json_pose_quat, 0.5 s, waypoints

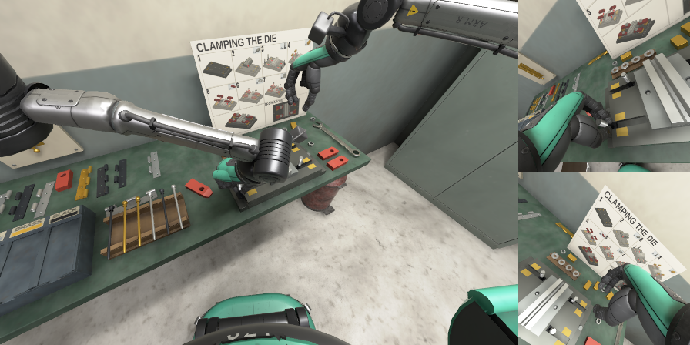R 558 -154 203, 0 0 -100, 87 49 0, 30, tips 15 24 124, 24 69 125, 6 69 125, -10 40 66, -21 39 60. L 406 12 55, -1 0 -100, -75 -66 0, 2, tips 15 -36 124, 24 -52 125, 6 -54 125, -10 -42 56, -22 -42 51. Base. Camera 144 -8 425, 64 -7 -76, -9 -100 1
{"right": {"position": [0.558, -0.154, 0.203], "rotation": [0.002, -0.505, -0.863, 0.000], "gripper": 0.030, "thumb": [0.015, 0.024, 0.124], "index": [0.024, 0.069, 0.125], "middle": [0.006, 0.069, 0.125], "ring": [-0.010, 0.040, 0.066], "little": [-0.021, 0.039, 0.060]}, "left": {"position": [0.406, 0.012, 0.055], "rotation": [0.000, -0.912, 0.411, 0.003], "gripper": 0.002, "thumb": [0.015, -0.036, 0.124], "index": [0.024, -0.052, 0.125], "middle": [0.006, -0.054, 0.125], "ring": [-0.010, -0.042, 0.056], "little": [-0.022, -0.042, 0.051]}, "base": [0.000, 0.000, 0.000]}

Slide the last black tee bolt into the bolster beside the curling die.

{"right": {"position": [0.558, -0.154, 0.202], "gripper": 0.031, "ring": [-0.010, 0.040, 0.065], "little": [-0.022, 0.039, 0.059]}, "left": {"position": [0.412, 0.001, 0.053], "rotation": [0.002, -0.914, 0.406, 0.006], "gripper": 0.000, "thumb": [0.016, -0.045, 0.121], "index": [0.023, -0.047, 0.123], "middle": [0.006, -0.049, 0.123], "ring": [-0.010, -0.041, 0.057], "little": [-0.021, -0.041, 0.051]}}
